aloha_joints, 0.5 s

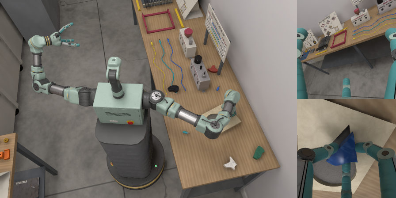R joints 92 122 -99 98 -127 100 -72, 113 -694 49, -2 -6 -100, -94 -33 4, 35, tips 0 -25 147, 22 12 146, -22 13 146. L joints 50 71 1 98 -81 93 -149, 446 362 435, 51 -82 -25, -86 -51 -7, 142, tips 0 82 147, 71 -41 147, -71 -41 147. Torso joints 386. Base. Camera -710 -293 1575, 52 9 -85, 8 -100 -5
[0.867, 1.248, 0.013, 1.704, -1.417, 1.625, -2.599, 1.00, 0.000, 0.082, 0.147, 0.071, -0.041, 0.147, -0.071, -0.041, 0.147, 1.608, 2.122, -1.726, 1.717, -2.210, 1.737, -1.265, 0.24, 0.000, -0.025, 0.147, 0.022, 0.012, 0.146, -0.022, 0.013, 0.146, 0.386, 0.000, 0.000, 0.000]

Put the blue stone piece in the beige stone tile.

[0.867, 1.247, 0.013, 1.704, -1.417, 1.625, -2.600, 1.00, 0.000, 0.082, 0.147, 0.071, -0.041, 0.147, -0.071, -0.041, 0.147, 1.615, 2.101, -1.739, 1.692, -2.190, 1.732, -1.276, 0.14, 0.000, -0.013, 0.143, 0.012, 0.004, 0.141, -0.012, 0.003, 0.141, 0.386, 0.000, 0.000, 0.000]
